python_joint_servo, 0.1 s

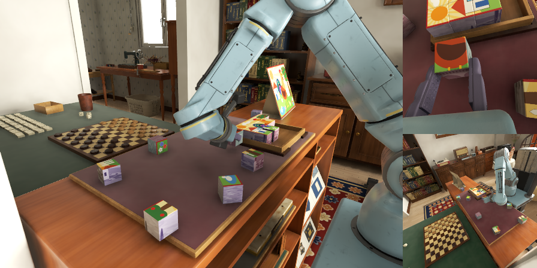R joints -5 34 31 118 -96 114 -57, 448 44 65, 0 -88 -47, -100 0 0, 39. Torso joints 347. Base. Camera 125 609 309, 58 -74 -34, -78 -62 0
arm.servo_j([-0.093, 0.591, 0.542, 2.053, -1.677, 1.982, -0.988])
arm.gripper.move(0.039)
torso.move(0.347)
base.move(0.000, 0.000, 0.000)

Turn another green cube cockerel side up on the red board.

arm.servo_j([-0.095, 0.602, 0.542, 2.056, -1.678, 1.976, -0.972])
arm.gripper.move(0.029)
